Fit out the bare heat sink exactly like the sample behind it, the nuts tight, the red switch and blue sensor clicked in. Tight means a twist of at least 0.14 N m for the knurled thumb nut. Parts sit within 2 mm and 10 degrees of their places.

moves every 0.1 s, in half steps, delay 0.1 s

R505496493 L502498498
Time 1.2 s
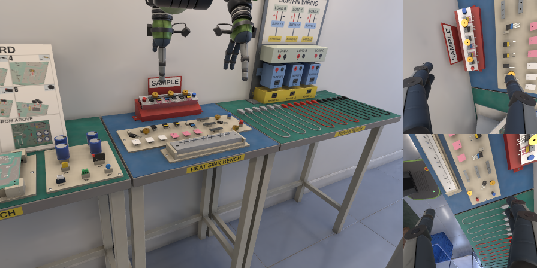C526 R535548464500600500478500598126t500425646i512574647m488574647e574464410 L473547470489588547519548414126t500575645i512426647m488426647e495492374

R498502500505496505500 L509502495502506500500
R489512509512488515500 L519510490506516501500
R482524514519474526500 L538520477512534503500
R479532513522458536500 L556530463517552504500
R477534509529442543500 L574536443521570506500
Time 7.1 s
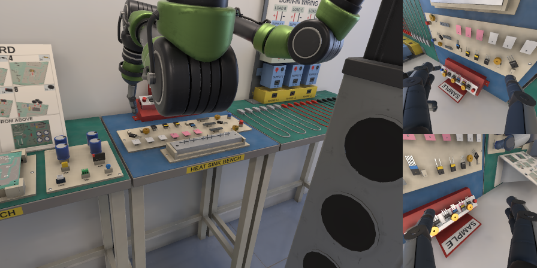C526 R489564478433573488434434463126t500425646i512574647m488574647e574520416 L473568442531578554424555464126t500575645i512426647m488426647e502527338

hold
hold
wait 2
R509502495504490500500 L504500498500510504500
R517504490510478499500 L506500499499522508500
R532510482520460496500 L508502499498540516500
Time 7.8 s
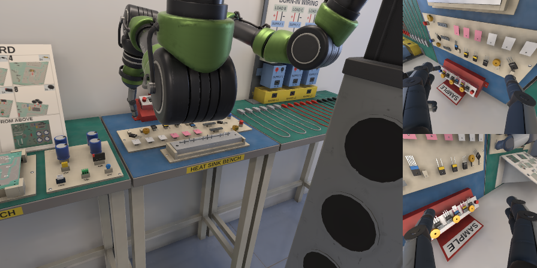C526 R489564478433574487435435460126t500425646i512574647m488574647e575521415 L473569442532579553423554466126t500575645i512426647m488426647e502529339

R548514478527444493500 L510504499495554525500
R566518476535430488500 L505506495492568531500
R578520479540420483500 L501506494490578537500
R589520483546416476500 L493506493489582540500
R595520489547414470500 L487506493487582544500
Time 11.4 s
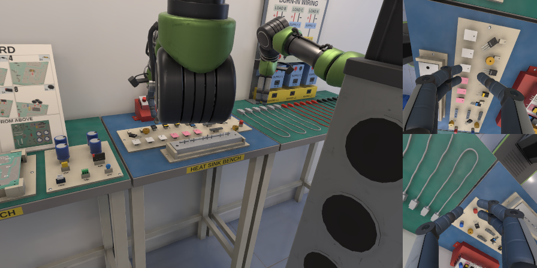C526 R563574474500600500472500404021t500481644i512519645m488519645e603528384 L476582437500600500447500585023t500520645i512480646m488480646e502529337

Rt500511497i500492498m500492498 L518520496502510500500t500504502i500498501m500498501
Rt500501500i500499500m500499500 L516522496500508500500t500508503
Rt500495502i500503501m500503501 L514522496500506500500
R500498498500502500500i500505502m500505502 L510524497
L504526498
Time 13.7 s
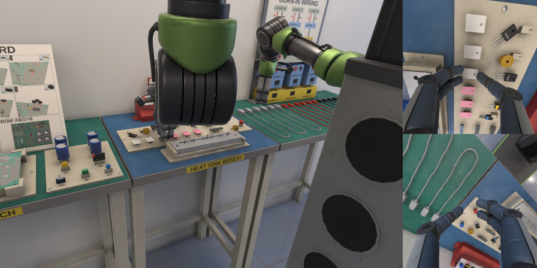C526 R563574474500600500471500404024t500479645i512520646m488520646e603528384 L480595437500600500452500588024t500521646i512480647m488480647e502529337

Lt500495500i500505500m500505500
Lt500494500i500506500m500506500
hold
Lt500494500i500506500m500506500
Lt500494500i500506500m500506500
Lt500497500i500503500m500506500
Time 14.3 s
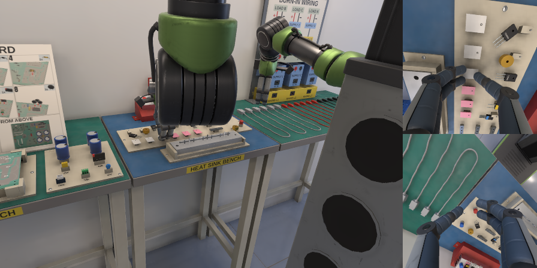C526 R563574474500600500471500404024t500479645i512520646m488520646e603528384 L480595437500600500452500588012t500515646i512486647m488486647e502529337

Lt500496498i500503498m500503498
Lt500494497i500505497m500504497
hold
Li500505498
hold
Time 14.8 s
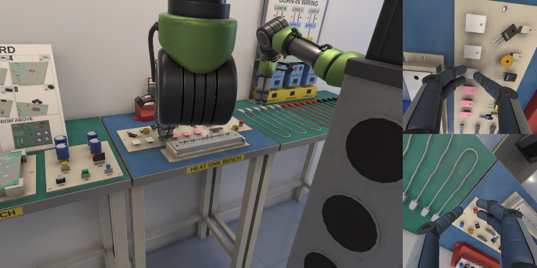C526 R563574474500600500471500404024t500479645i512520646m488520646e603528384 L480595437500600500452500588012t500515646i512485647m488485647e502529337

hold
L502500498
L502498498
L502494498
L500490500
L502486500
L504480498
L511476489
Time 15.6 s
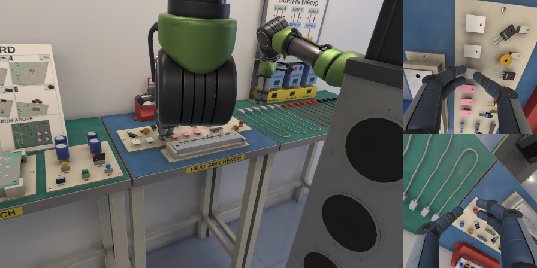C526 R563574474500600500471500404024t500479645i512520646m488520646e603528384 L480593437500600500452500588012t500515646i512485647m488485647e502529336

L521472477
L540466463
L556462447
L567470440
L569482435
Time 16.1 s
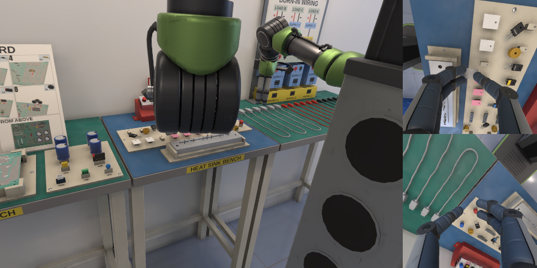C526 R563574474500600500471500404024t500479645i512520646m488520646e603528384 L489586429500600500452500588012t500515646i512485647m488485647e503528327

L562492442
L551496454
L535500470
L522504479
L511506491
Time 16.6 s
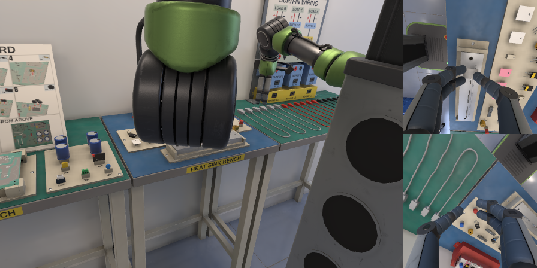C526 R563574474500600500471500404024t500479645i512520646m488520646e603528384 L499586420500600500452500588012t500515646i512485647m488486647e501527318

hold
L502504498
hold
hold
hold
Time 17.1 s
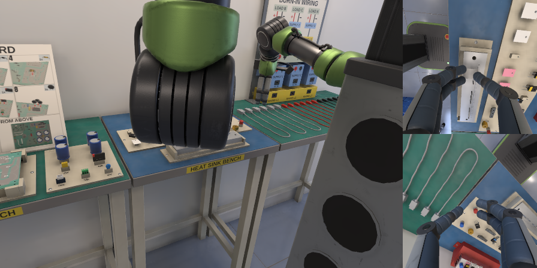C526 R563574474500600500471500404024t500479645i512520646m488520646e603528384 L500587419500600500452500588012t500515646i512485647m488486647e500527318

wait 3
L500502498
L500504498
L500506498
L500506498
L500506498
L500506498
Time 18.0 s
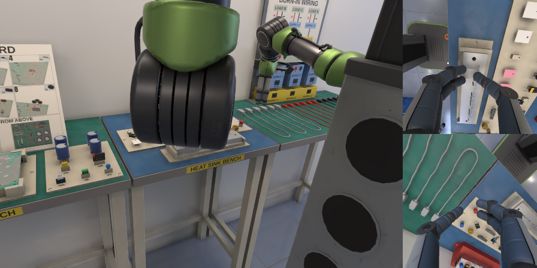C526 R563574474500600500471500404024t500479645i512520646m488520646e603528384 L499588419500600500452500588012t500515646i512485647m488486647e501527318

L500504498
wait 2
Lt500495498
Lt500498499i500503499m500503499
Lt500503499i500498499m500498499
Lt500506500i500495500m500495500
Lt500506500i500494500m500494500
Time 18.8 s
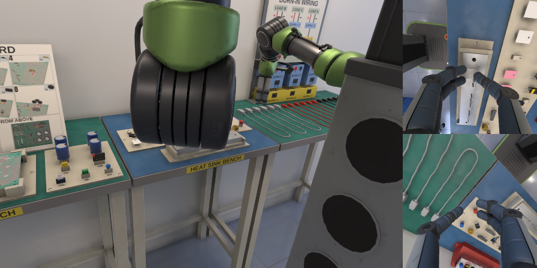C526 R563574474500600500471500404024t500479645i512520646m488520646e603528384 L499588419500600500452500588015t500517645i512484646m488485646e501527318

hold
hold
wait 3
L500496498
L500494498
L502492498
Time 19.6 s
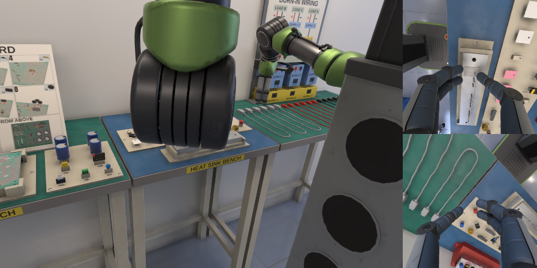C526 R563574474500600500471500404024t500479645i512520646m488520646e603528384 L499588419500600500452500588024t500521646i512480647m488480647e501527318

L502492498
L502490498
L498488504
L493488511
L487490526
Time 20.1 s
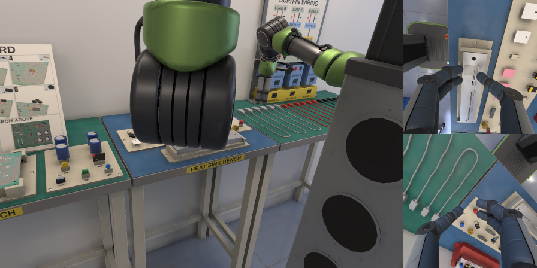C526 R563574474500600500471500404024t500479645i512520646m488520646e603528384 L499586420500600500452500588024t500521646i512480647m488480647e501527318

L481494541
L475500559
L468504572
L466512574
L468518570
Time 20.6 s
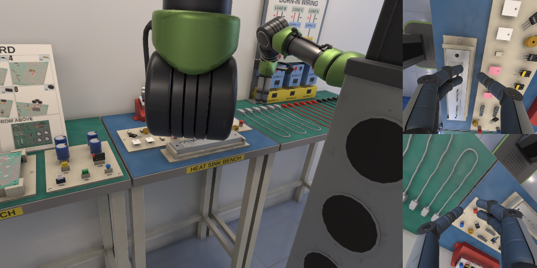C526 R563574474500600500471500404024t500479645i512520646m488520646e603528384 L494586431500600500452500588024t500521646i512480647m488480647e502528331

L474522553
L480520539
L488516522
L495512511
L498508504
